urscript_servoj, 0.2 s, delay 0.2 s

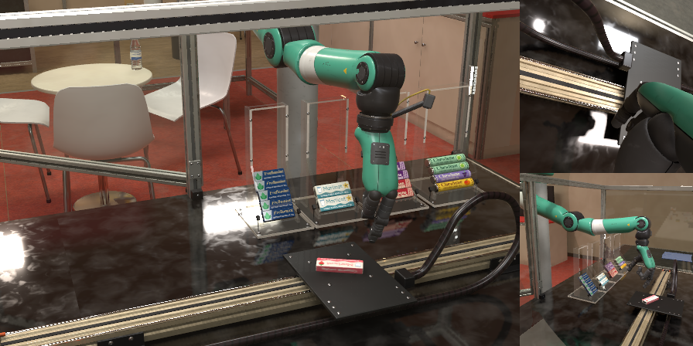R joints -94 64 34 -7 -94 23, 29 749 1011, -11 -50 -86, 34 80 -50, 66, tips 21 3 154, 20 125 153, 9 54 93. Camera 661 1858 1582, -32 -87 -37, -94 34 -1
servoj([-1.6339, 1.1108, 0.5986, -0.1235, -1.6333, 0.3995])
rq_move(114)
set_thumb([0.021, 0.003, 0.154])
set_index([0.020, 0.125, 0.153])
set_middle([0.009, 0.054, 0.093])

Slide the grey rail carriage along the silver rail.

servoj([-1.6521, 1.1666, 0.7147, -0.1271, -1.8134, 0.3949])
rq_move(72)
set_thumb([0.021, -0.014, 0.152])
set_index([0.022, 0.130, 0.153])
set_middle([0.009, 0.054, 0.092])
